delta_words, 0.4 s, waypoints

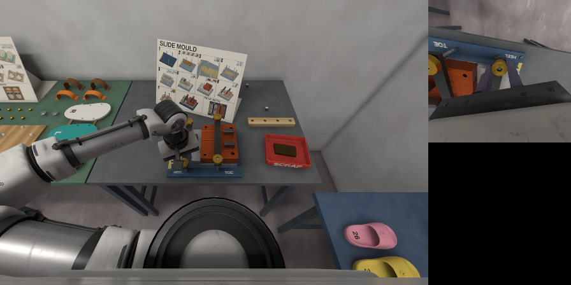R -106 524 293, 0 100 1, -92 0 -39, 31. Base. Head 0 54. Camera 604, 0 81 58, 100 0 0

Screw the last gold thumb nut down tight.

R near 1 tipnear 1 cw 54 close 31 B500500500 E499500
